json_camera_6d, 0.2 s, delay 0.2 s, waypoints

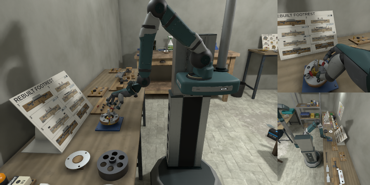R -151 89 886, -39 89 -23, -80 -20 57, 14, tips 17 26 107, 18 66 108, 6 44 68. Base. Camera 508, -4 -92 -39
{"arm": {"position": [-0.151, 0.089, 0.886], "rotation": [-0.460, -0.408, -0.789, -0.797, -0.201, 0.569], "gripper": 0.014, "thumb": [0.017, 0.026, 0.107], "index": [0.018, 0.066, 0.108], "middle": [0.006, 0.044, 0.068]}, "base": [0.000, 0.000, 0.000]}

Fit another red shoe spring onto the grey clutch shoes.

{"arm": {"position": [-0.151, 0.108, 0.894], "rotation": [-0.461, -0.416, -0.784, -0.793, -0.205, 0.574], "gripper": 0.011, "thumb": [0.017, 0.027, 0.107], "index": [0.018, 0.062, 0.106], "middle": [0.006, 0.044, 0.067]}, "base": [0.000, 0.000, 0.000]}
